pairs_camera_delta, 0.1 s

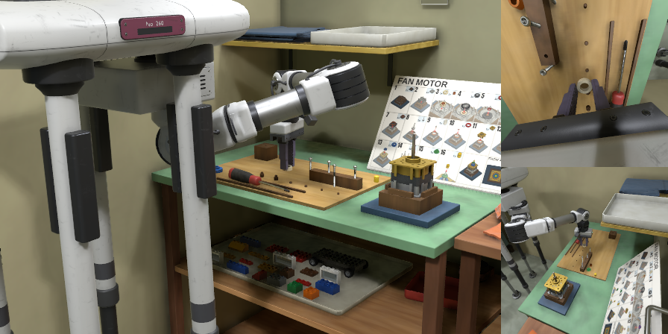R 102 -10 1767, 2 96 27, -52 24 -82, 27. Base. Camera 1309, -2 -96 -27

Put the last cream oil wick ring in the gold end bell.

position x=+21 y=-32 z=-28 rotation rx=-0.1 ry=-4.3 rz=-1.2 grip=-2 | base forward=+0 left=+0 turn_left=+0.0
